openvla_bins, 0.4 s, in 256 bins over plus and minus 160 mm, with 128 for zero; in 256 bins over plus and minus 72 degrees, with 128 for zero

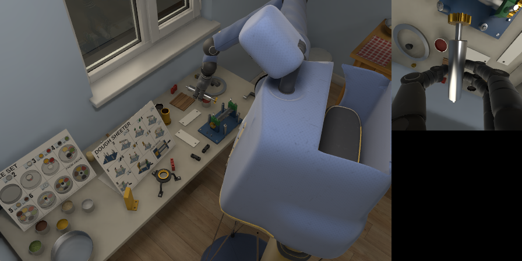R 28 -213 1923, -15 42 89, -41 80 -44, 29, tips 0 -28 175, 15 24 177, -15 24 177. Base. Camera 1523, 0 -64 -77

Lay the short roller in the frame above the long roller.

148 134 110 125 139 154 23 128 128 128 128 128 128 128 128 128 128 128 128
